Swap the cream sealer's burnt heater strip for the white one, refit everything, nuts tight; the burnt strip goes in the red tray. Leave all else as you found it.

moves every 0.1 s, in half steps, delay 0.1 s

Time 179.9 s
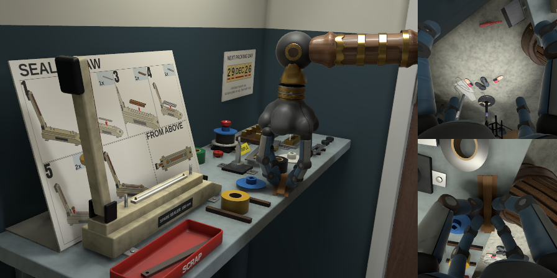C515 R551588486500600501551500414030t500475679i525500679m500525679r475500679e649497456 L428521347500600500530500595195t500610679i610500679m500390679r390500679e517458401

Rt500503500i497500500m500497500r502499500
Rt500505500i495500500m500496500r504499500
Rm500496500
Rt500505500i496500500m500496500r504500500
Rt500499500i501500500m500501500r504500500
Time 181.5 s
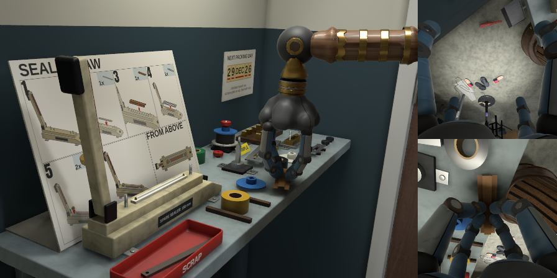C515 R551584486500600501551501414014t500484677i517502678m502518677r483498677e650497456 L428521347500600500530500595195t500610679i610500679m500390679r390500679e517458401

hold
R493486499
R484472498
R470460492500504500500
R453454484500508500500
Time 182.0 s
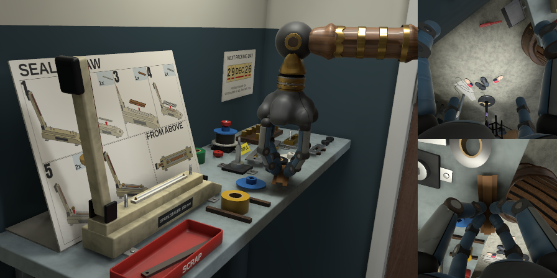C515 R549581486500600501551501414014t500484677i517502678m502518677r483498677e649497457 L428521347500600500530500595195t500610679i610500679m500390679r390500679e517458401

R439458471499510498500
R428464462501510497500
R425470455502510499500
R427474449500510500500
R429480444500510500500
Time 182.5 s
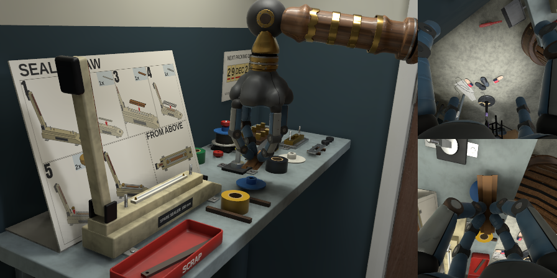C515 R532570478500600501543501410014t500484677i517502678m502518677r483498677e634500458 L428521347500600500530500595195t500610679i610500679m500390679r390500679e517458401

R434482440500510500500
R437486434500510500500
R438490431500510500500
R437492432501510502500
R437492434501510502500
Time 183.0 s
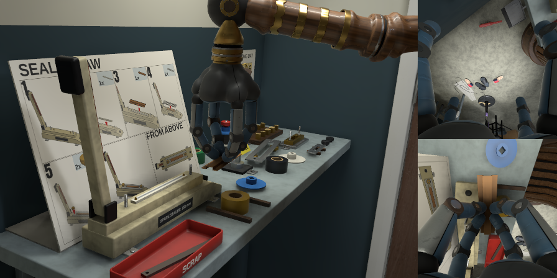C515 R513566461501600502533501406014t500484677i517502678m502518677r483498677e616501458 L428521347500600500530500595195t500610679i610500679m500390679r390500679e518458401

R435496437500510500500
R434498440500510500500
R433500444
R440500450
R452500462
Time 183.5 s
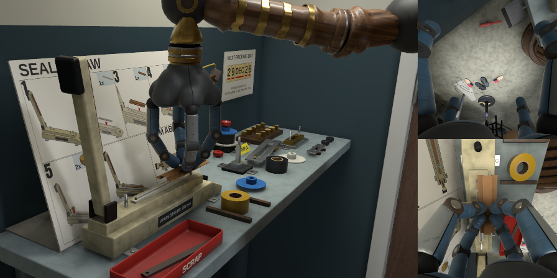C515 R494566444502600503525502403014t500484677i517502678m502518677r483498677e596499455 L428521347500600500530500595195t500610679i610500679m500390679r390500679e518458401

R468502473
R485510487
R499520498
R503514501
hold
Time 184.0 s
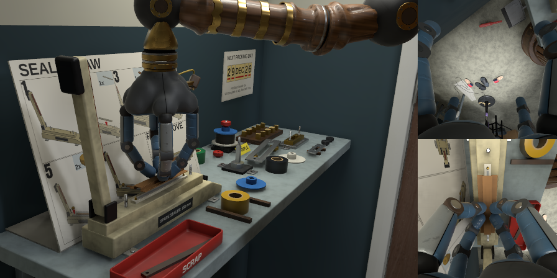C515 R485569437502600503525502403014t500484677i517502678m502518677r483498677e588496454 L428522347500600500530500595195t500610679i610500679m500390679r390500679e518458401

hold
hold
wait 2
R503498503
hold
hold
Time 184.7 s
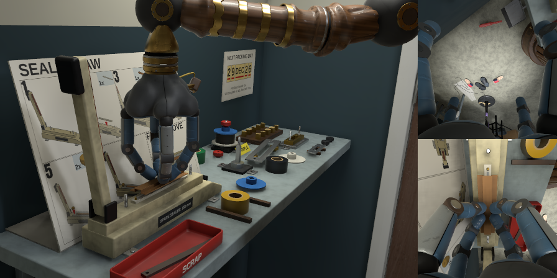C515 R486569438501600503525502403014t500484677i517502678m502518677r483498677e588497454 L428522347500600500530500595195t500610679i610500679m500390679r390500679e518458401

hold
R504502500
R505504502
R505508502
R503512501
R503514501
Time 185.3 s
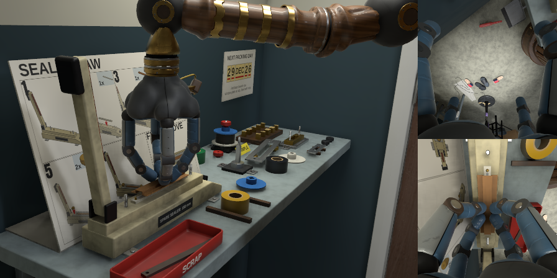C515 R486571438501600503525502403014t500484677i517502678m502518677r483498677e588497454 L428521347500600500530500595195t500610679i610500679m500390679r390500679e518458401

R502514499
hold
hold
R503502501
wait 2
Rt500500499i497498498m498497498r502502498
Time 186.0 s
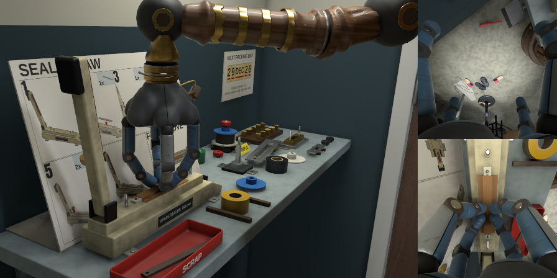C515 R486573438501600503525502403014t500484677i517502677m502517677r483498677e588497454 L428522347500600500530500595195t500610679i610500679m500390679r390500679e518458401

Rt500496500i503498500m498503500r497502500
Rt500492502i507498502m498506502r493502502
Rt500492502i507497502m498507502r493502502
Rt500493502i507498502m498507503r493502503
R504498500t500497501r494501502
R504486500t500500501m498505502
R504476505t500501500i500501500
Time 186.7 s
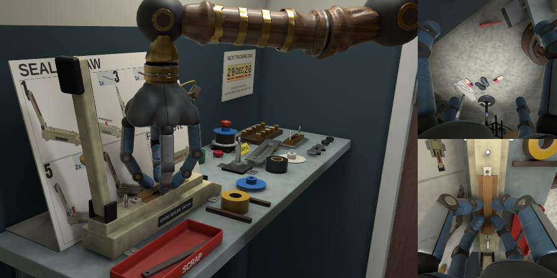C515 R486573438501600502525502403029t500474679i525500679m500523679r476500679e588497454 L428521347500600500530500595195t500610679i610500679m500390679r390500679e518458401

R516474526i499500500m500500499r501500500
R533476553500498500500m501498499
R544478574500496500500
R552476586500496500500
R554480592500496500500
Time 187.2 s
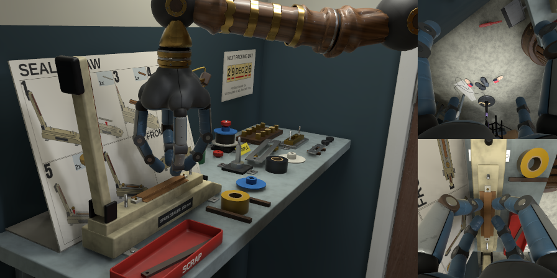C515 R492567448501600502527502404030t500475679i525500679m500525679r475500679e596499456 L428522347500600500530500595195t500610679i610500679m500390679r390500679e518458401

R554486592500496500500
R554492592500496500500
R554496592499496498500t500498499i502500499m500502500r498500499
R555500594501496497500t500492499i507500499m500508500r492500499
R555500594502496499500t500487500i513500500m500513500r487500500
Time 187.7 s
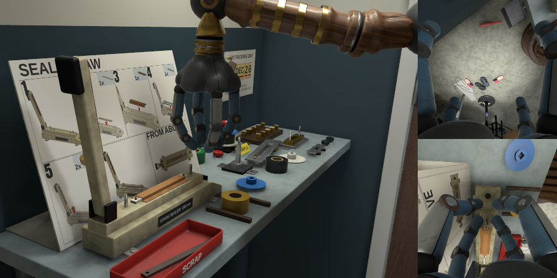C515 R507563473500600501531501405030t500475679i525500679m500525679r475500679e610501459 L428521347500600500530500595195t500610679i610500679m500390679r390500679e518458401

R554500592500496500500t500484500i517500500m500517500r483500500
R555500589500496500500t500483500i518500500m500518500r482500500
R553498590500496500500t500485500i516500500m500516500r484500500
R554500592502496499500
R554500592502496499500
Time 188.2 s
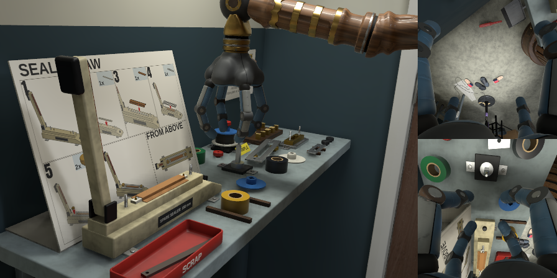C515 R521564499500600500535500406076t500452679i547500679m500547679r453500678e618501460 L428521347500600500530500595195t500610679i610500679m500390679r390500679e518458401

R553500590
R553508590500498500500
R553518590500496500500
R552528586
R549536581503498501500
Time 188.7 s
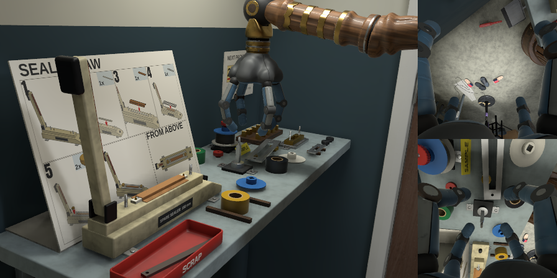C515 R536566525500600499538499408085t500447679i552500679m500552679r448500679e619501461 L428521347500600500530500595195t500610679i610500679m500390679r390500679e518458401

R544542570
R535542559
R524536540
R513530520
R505516506
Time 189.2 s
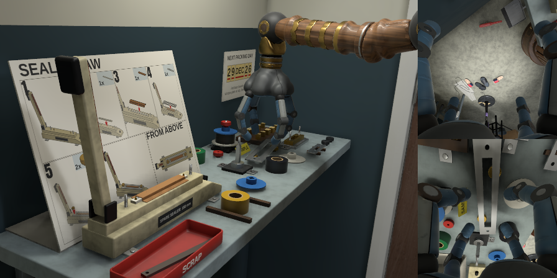C515 R547577543500600499539499408085t500447679i552500679m500552679r448500679e615501464 L428521348500600500530500595195t500610679i610500679m500390679r390500679e518458401

hold
hold
hold
hold
hold
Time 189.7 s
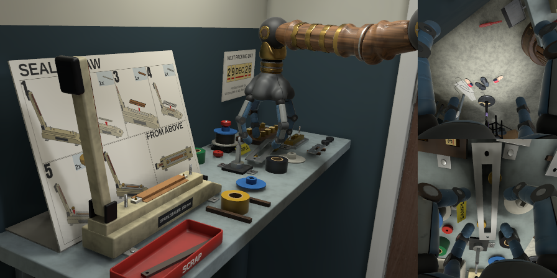C515 R547579544500600500539500408085t500447679i552500679m500552679r448500679e615501464 L428521348500600500530500595195t500610679i610500679m500390679r390500679e518458401

R500498496
hold
hold
hold
R503512497
R503528497
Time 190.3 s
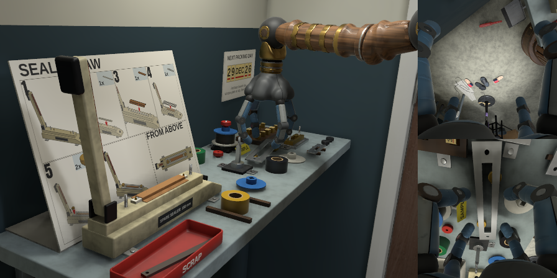C515 R547580544500600500539500408085t500447679i552500679m500552679r447500679e615501464 L428521348500600500530500595195t500610679i610500679m500390679r390500679e518458401

R501532497
R502528499
R502516499
hold
R501498497500498500500
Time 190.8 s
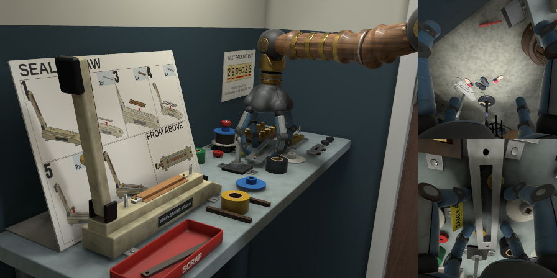C515 R547587544500600500539500408085t500447679i552500679m500552679r447500679e615501465 L428521348500600500530500595195t500610679i610500679m500390679r390500679e518458401

Rt500502500i498500500m500498500r502500500
Rt500505500i495500500m500496500r504500500
Rm500496500
Rt500504500i495500500m500496500r504500500
Rt500504500i495500500m500496500r504500500
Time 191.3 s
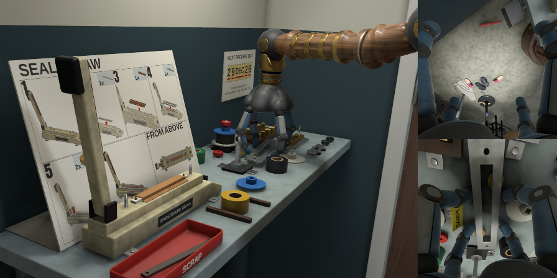C515 R547587544500600500540500408077t500452679i548500679m500549679r451500678e614501465 L428521348500600500530500595195t500610679i610500679m500390679r390500679e518458401

Rt500504500i495500500m500496500r504500500
Rt500499500i495500500m500496500r504500500
Rt500499500i500501500m500496500r499500500
Ri501500500m500495500r499500500
Rt500503499i496500499m500497499r504500499
Rt500507498i489500497m500492497r510500497
Rt500511497i484500495m500487495r515500495
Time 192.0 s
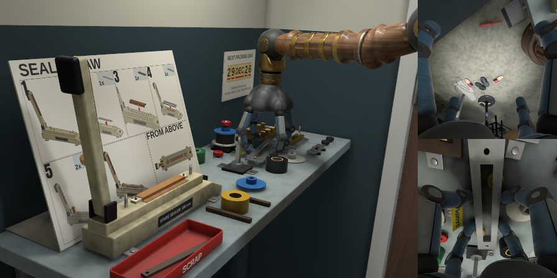C515 R547587543500600500540500408070t500454679i544500679m500543679r454500679e614501465 L428521348500600500530500595195t500610679i610500679m500390679r390500679e518458401

R502496499t500510497i486499495m499487495r514501495
R502488499r512502496
R501480497i488496495m497489496r511503496
R501474497
R501470497r511504496
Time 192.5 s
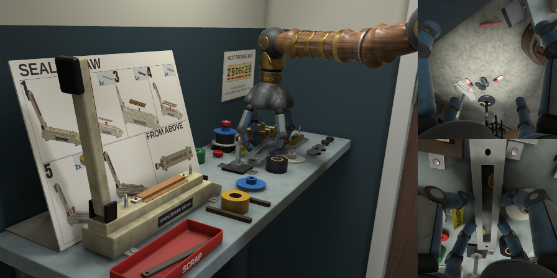C515 R547585544500600500540500408064t500457678i540502678m502540677r458498677e615501465 L428521348500600500530500595195t500610679i610500679m500390679r390500679e518458401

R502478499
Ri488495496r511505497
hold
hold
R501476497
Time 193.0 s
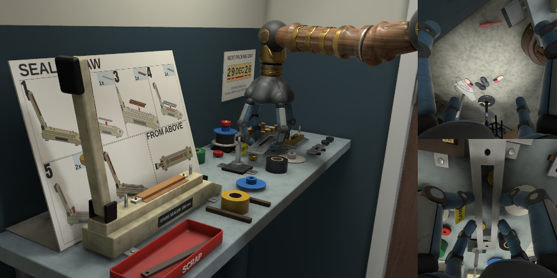C515 R547581544500600500540500408064t500457678i540502678m502540677r457499678e615501464 L428521348500600500530500595195t500610679i610500679m500390679r390500679e518458401

R500452496i488494495m495489496r512506496
R494430487
R489422474
R474438446500502500500
R458464420499504498500i488493496r512506496
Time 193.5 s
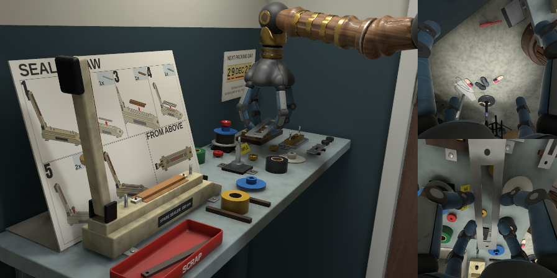C515 R546568541500600500540501408064t500457678i540502678m502540677r458499678e617501463 L428521348500600500530500595195t500610679i610500679m500390679r390500679e518458401

R450484408497504499500
R447494406
R449498405500502500500m494490497r512507496
R449498405500504500500
R449498407498504501500
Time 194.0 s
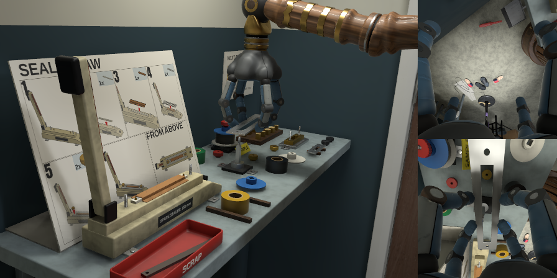C515 R532563517500600501537501407064t500457678i541501678m502540678r458499678e620501460 L428521348500600500530500595195t500610679i610500679m500390679r390500679e518458401

R449498407498504501500
R449498407i487492495m493489496
R447498406498502501500
R447496406498504501500
R449496407
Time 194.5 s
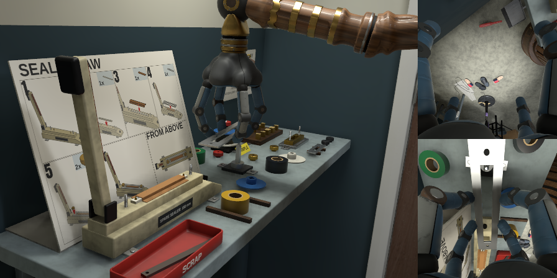C515 R517564491500600501533501406065t500457678i541501678m502541678r458500678e616501459 L428521347500600500530500595195t500610679i610500679m500390679r390500679e518458401

R449498407498502501500
R449498407498504501500m492489496r512508496
R450496408
R450496408498502501500
R448496407499504503500
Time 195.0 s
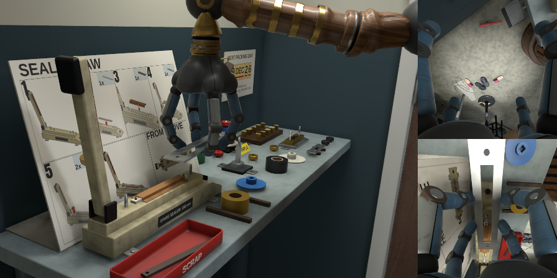C515 R502564466501600501530500405065t500457678i541501678m501541678r457500678e606500458 L428521347500600500530500595195t500610679i610500679m500390679r390500679e518458401

R450496408
R455500415498502501500
R460504426498504501500
R472510447
R484516470498502501500
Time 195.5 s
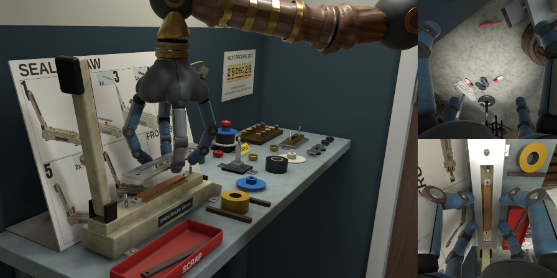C515 R488564442501600501527500404065t500457678i541501678m501541678r457500678e592498456 L428522347500600500530500595195t500610679i610500679m500390679r390500679e518458401

R494518487i488491495m491489496
R501516497
hold
R503500503501500502500
hold
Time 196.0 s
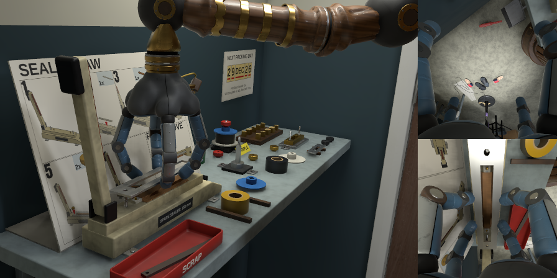C515 R486569437501600500526500403065t500457678i540501678m501541678r457500678e589497455 L428521347500600500530500595195t500610679i610500679m500390679r390500679e518458401

hold
hold
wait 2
R503496503
hold
hold
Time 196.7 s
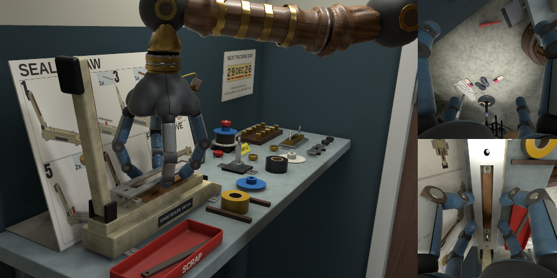C515 R486569438500600500526500403065t500457678i540501678m501541678r457500678e589497455 L428522347500600500530500595195t500610679i610500679m500390679r390500679e518458401

hold
R503500501498502501500
R503502501
R503506501
R503510501
R502516499
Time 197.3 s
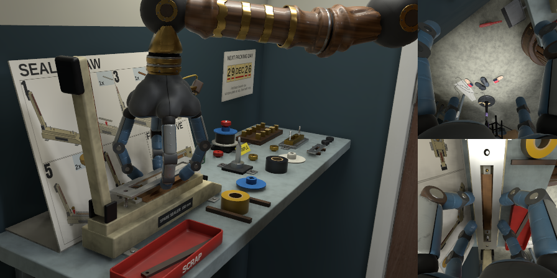C515 R486570438500600500525500403065t500457678i540501678m501541678r457500678e590497455 L428521347500600500530500595195t500610679i610500679m500390679r390500679e518458401

R504520498
R504520500
R503516501
hold
hold
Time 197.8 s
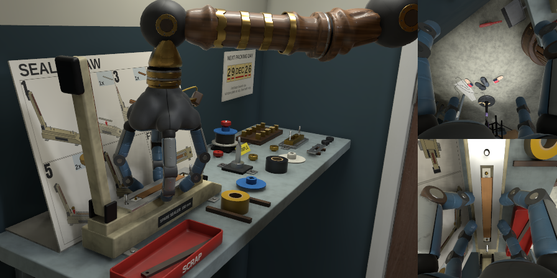C515 R486576438500600500525500403065t500457678i540501678m501541678r457500678e589497455 L428522347500600500530500595195t500610679i610500679m500390679r390500679e518458401

R503500501
hold
Rt500507498i491496497m496492498r510504497
Rt500502499i497498499m498497499r503502499
Rt500499500i501500500m500501500r499500500
Rt500498500i501499500
R504500500t500498500i502499500m499502500r498501500
Rt500498500i502499500m499502500r497501500
Rt500494500i508499500m499507500r494501500
Rt500493500i509499500m499508500r493501500
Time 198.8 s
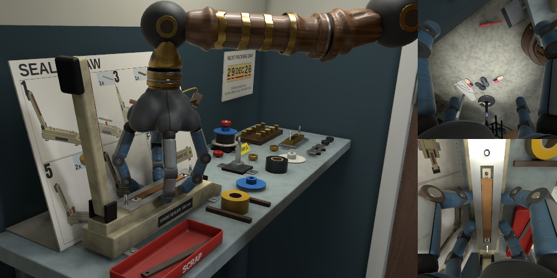C515 R486576438500600500525500403071t500453678i544502678m501544678r454499678e590497455 L428522347500600500530500595195t500610679i610500679m500390679r390500679e518458401

Rt500496500i507499500r495500500
hold
R500496500
R500486500
R504472505
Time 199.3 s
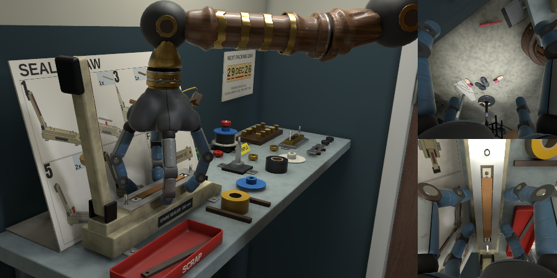C515 R486576438500600500525500403084t500448678i552501678m501551678r448500678e589497455 L428521347500600500530500595195t500610679i610500679m500390679r390500679e518458401

R513460520
R524450540500498500500t500502501i498499501m499498501r502500501
R533440555500496500500t500507501i493499501m499493501r507500501
R539434568500496500500t500511500i489500500m500489500r512500500
R543438577500496500500t500513500i487500500m500487500r513500500
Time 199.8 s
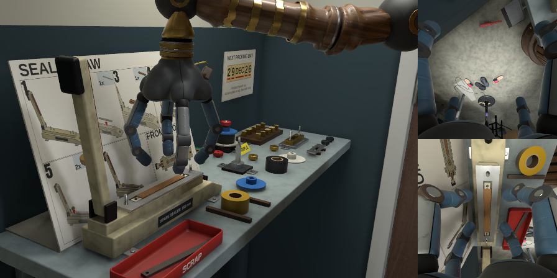C515 R492562447499600499527500404075t500453679i548500679m500548679r452500679e595499457 L428522347500600500530500595195t500610679i610500679m500390679r390500679e518458401

R546448583t500513500i487500500m500487500r513500500
R550468587501498497500t500512500i488500500m500488500r513500500
R552484591501496497500t500502499i497500499m500497499r504500499
R553494594501496497500t500506498i492500497m500492497r509500497
R553498594501496497500t500504500i495500500m500496500r504500500
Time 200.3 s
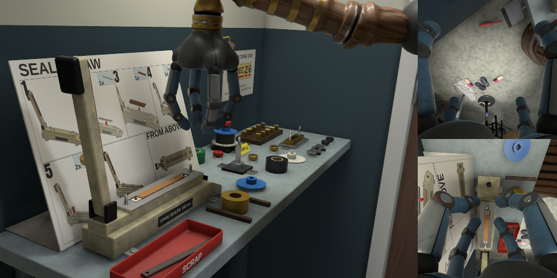C515 R504552471499600499531499405045t500468679i533500679m500532679r468500679e607500459 L428521347500600500530500595195t500610679i610500679m500390679r390500679e518458401

R553500594502496499500t500503499i496500499m500496499r504500499
R553500594t500505498i492500497m500492497r508500497
R552500593502498499500t500499500i501500500m500501500r500501500
R554500592502496499500t500502500i497500499m500497499r503500499
R552506591502496499500t500505498i493500497m500493497r507500497
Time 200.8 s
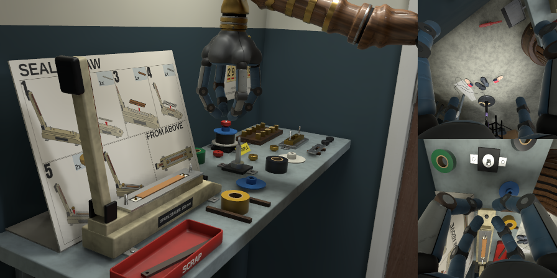C515 R519552497499600499534499406033t500473677i526500677m500526677r475500677e615501460 L428521347500600500530500595195t500610679i610500679m500390679r390500679e518458401

R551514589502496499500t500508497i489500495m500489495r511500495
R548532584t500497501i504500502m500504502r497500502
R545552576502498499500t500494504i508500505m500508505r491500505
R542566569502496499500t500494503
R536572561
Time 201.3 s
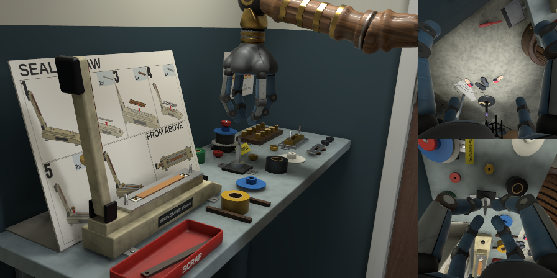C515 R532562520500600499537499407033t500473679i526500678m500526678r475500678e617501461 L428521348500600500530500595195t500610679i610500679m500390679r390500679e518458401

R529572550
R523566538m500501500r499500500
R514552522
R507536510
R503518501
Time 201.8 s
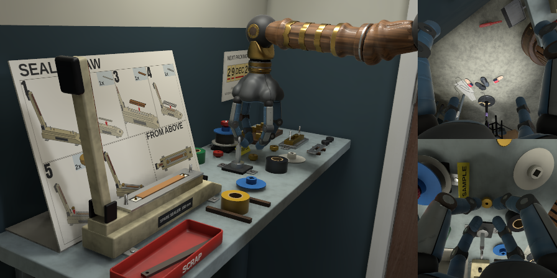C515 R538579532501600499538499407036t500472679i527500679m500528679r472500679e616501463 L428521348500600500530500595195t500610679i610500679m500390679r390500679e518458401

hold
hold
hold
R502500499
R502502499
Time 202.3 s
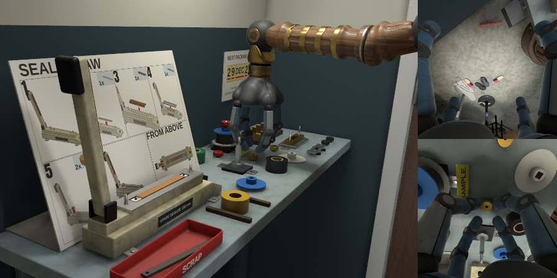C515 R538581532500600500538500407036t500472679i527500679m500528679r472500679e616501462 L428521348500600500530500595195t500610679i610500679m500390679r390500679e518458401

R501510497501500502500
R498520496
R501528497
R501528497
R502516499
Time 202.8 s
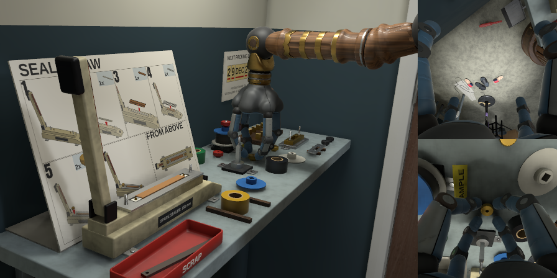C515 R538587532500600500538500407036t500472679i527500679m500528679r472500679e616501463 L428521348500600500530500595195t500610679i610500679m500390679r390500679e518458401

R502504499
hold
Rt500502500i497500500m500497500r503500500
Rt500505500i495500500m500495500r505500500
Ri495500500m500495500r505500500
